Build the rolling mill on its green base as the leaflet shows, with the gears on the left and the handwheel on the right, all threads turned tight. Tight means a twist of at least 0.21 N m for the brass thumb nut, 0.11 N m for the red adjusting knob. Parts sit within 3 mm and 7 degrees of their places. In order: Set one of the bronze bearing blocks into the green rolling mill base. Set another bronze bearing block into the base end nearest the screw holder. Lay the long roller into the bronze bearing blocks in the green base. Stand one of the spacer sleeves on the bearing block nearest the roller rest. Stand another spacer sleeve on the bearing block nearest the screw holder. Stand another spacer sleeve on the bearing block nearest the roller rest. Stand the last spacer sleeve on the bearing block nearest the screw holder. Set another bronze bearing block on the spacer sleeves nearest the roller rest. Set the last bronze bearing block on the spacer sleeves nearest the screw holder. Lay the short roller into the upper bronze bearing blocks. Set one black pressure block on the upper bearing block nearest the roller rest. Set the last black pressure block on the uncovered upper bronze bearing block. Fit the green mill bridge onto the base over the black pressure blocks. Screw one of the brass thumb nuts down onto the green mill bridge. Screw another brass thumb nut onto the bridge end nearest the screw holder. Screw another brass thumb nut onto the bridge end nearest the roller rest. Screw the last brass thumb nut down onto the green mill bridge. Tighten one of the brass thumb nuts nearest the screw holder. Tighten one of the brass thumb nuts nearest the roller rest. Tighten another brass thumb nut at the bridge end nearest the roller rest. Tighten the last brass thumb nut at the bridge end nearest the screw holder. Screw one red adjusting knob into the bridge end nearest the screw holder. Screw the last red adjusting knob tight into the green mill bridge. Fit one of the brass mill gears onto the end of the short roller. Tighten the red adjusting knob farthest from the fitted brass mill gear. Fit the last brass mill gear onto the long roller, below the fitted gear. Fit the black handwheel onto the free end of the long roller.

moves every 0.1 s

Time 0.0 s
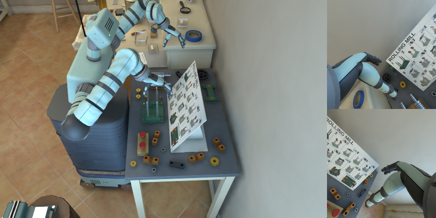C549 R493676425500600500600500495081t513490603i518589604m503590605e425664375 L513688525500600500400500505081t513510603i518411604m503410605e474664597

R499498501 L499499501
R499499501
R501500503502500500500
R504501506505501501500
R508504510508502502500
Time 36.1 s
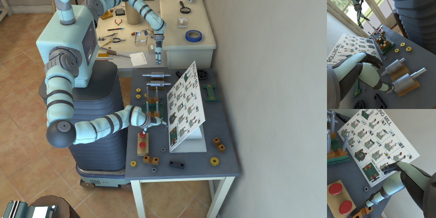C549 R489734421498600505593500536081t513489603i518589604m503590605e417662366 L490740561495600503490497599058t513496605i518426606m504425605e440665626

R501502482493497498500 L496547505497511495500
R499500491496498498500 L497537503498507497500
R499499496 L498528502499504498500
L499518501
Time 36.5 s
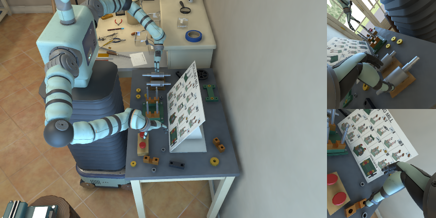C549 R489735417500600500592500539081t513489603i518589604m503590605e415661366 L489757562499600500500500600058t513496605i518426606m504425605e440677623

L499509500
L499504500
L499502501
hold
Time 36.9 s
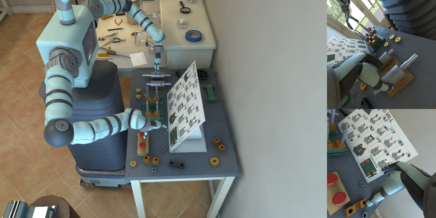C549 R489735417500600500592500538081t513489603i518589604m503590605e416661366 L489759562500600500500500600058t513496605i518426606m504425605e440680622

L499499500
hold
hold
L500510500500501499500
L501521499
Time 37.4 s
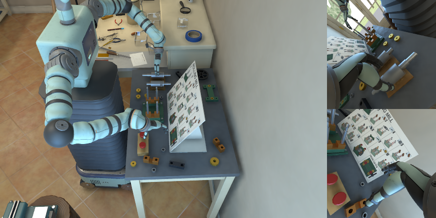C549 R489735417500600500592500538081t513489603i518589604m503590605e416661366 L489761562500600500501500600058t513496605i518426606m504425605e440681622

L501522499
L500518500
L499512500
L499506500501500500500
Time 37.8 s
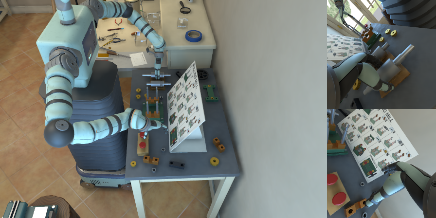C549 R489735417500600500592500538081t513489603i518589604m503590605e416661366 L489770562500600500501500600058t513496605i518426606m504425605e441687619

hold
L499499500
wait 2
Lt500497500i500504500m500505500
hold
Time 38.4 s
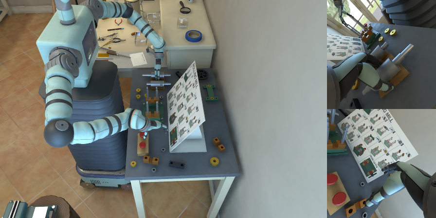C549 R489735417500600500592500538081t513489603i518589604m503590605e416661366 L489770562500600501501499600055t513495605i518428606m504428605e441688618

Li500504500m500505500
Lt500497500i500504500m500505500
Lt500497500i500504500m500505500
Lt500497500i500504500m500505500
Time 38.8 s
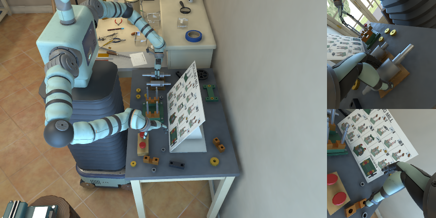C549 R489735417500600500592500538081t513489603i518589604m503590605e416661366 L489770562500600501501499600046t513492605i518433606m504434605e441688618

Lt500497500i500505500m500505500
Lt500496500i500505500m499500500
Lt500496500i500501500m500499500
Lt500496500
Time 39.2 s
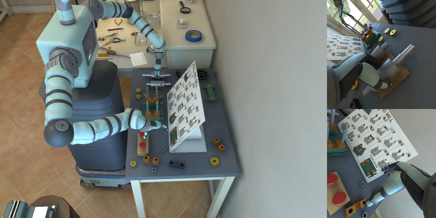C549 R489735417500600500592500538081t513489603i518589604m503590605e416661366 L489770562500600501501499600041t513488605i518436606m503434605e441688618

Lt500495500
Lt500495500
Lt500495499i500505499m500502499
Lt501484496i500513497m500507498
Lt502474492i499519495m500510497
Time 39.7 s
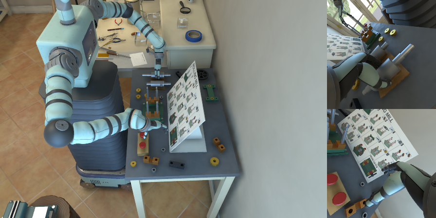C549 R489735417500600500592500538081t513489603i518589604m503590605e416661366 L489771562500600501501499600037t513485604i518436605m503435605e441688618

Lt502471491i499520495m500510498
Lt502471491i499521495m500510498
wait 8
L500484499e503488504
L500470495500497500500
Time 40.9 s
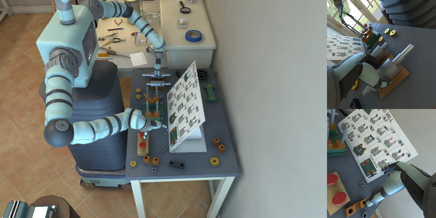C549 R489735418500600500592500538081t513489603i518589604m503590605e416661366 L489769562500600501501499600036t513484605i517437605m503436605e441686619

L499461481501488501500
L499453468502480502500
L498454461501477502500
L498461460499477501500
